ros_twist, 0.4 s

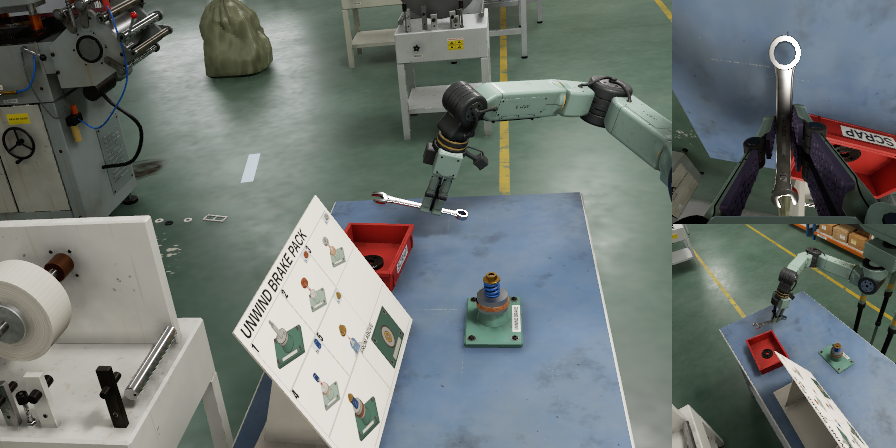R 758 -107 86, 35 -8 -93, -15 98 -14, 17. Base. Camera 452 1423 830, 29 -85 -44, -96 -26 -13

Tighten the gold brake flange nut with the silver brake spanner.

twist: {linear: {x: -0.143, y: 0.128, z: 0.040}, angular: {x: -0.19, y: -0.09, z: 0.65}}
gripper: {position: 0.000}
cmd_vel: {linear: {x: 0.000, y: 0.000}, angular: {z: 0.000}}
